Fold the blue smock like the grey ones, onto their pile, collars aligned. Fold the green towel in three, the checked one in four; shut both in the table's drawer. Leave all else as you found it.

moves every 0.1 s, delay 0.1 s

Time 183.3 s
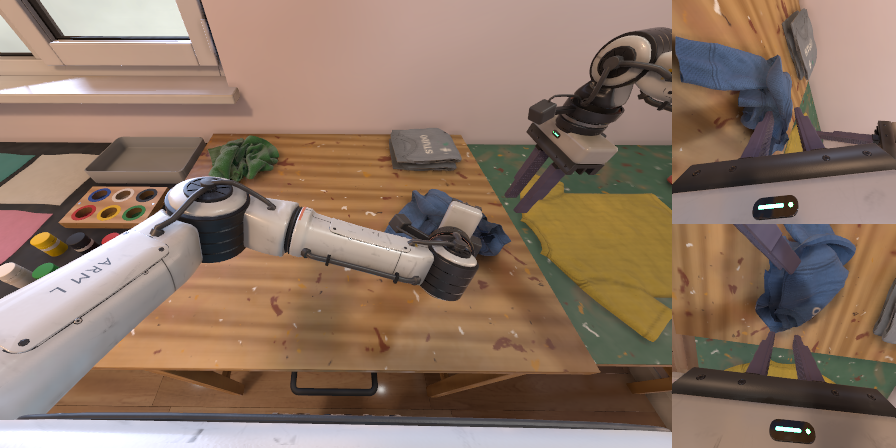C550 R595593342500600500500500600034e620525271 L565602341545547576524412541039e462555297

L504503508
L502502506
hold
L501500501
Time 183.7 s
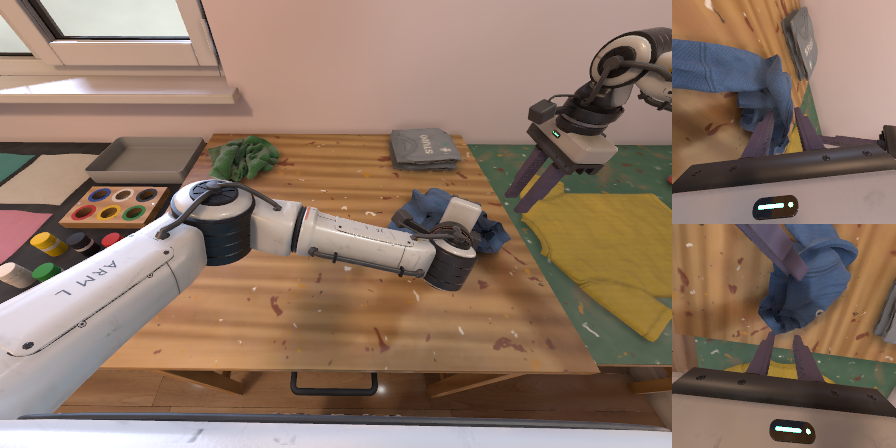C550 R595593342500600500500500600034e620525271 L566603344545547576524412541039e463556297

hold
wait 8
L500502500500500500491
L499503499500500500481
L499504498
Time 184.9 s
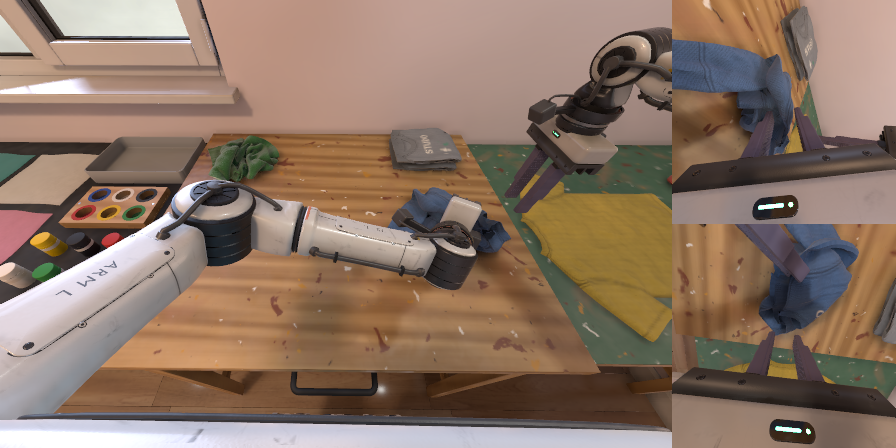C550 R595593342500600500500500600034e620525271 L566603344545547576524412541039e463556297

L499504498500500500472
L500504499e500498500
L499503499500500500495
L499503498500500500495
